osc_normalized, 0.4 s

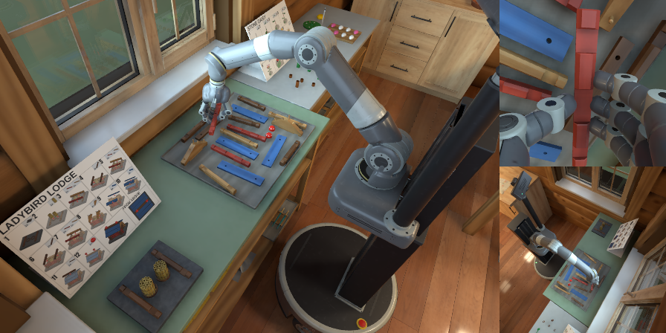R 755 -10 102, 9 0 -100, 89 45 8, 14, tips 0 -19 174, 30 18 177, 0 18 177, -30 18 177. Base. Camera 67 841 1025, 33 -57 -75, -84 -55 4

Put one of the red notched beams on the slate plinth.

[-0.337, 0.688, 0.113, -0.057, 0.032, 0.726, 0.99, 0.000, 0.000, 0.000, 0.000, 0.000, 0.000, 0.000, 0.000, 0.000, 0.000, 0.000, 0.000, 0.000, 0.000, 0.000]
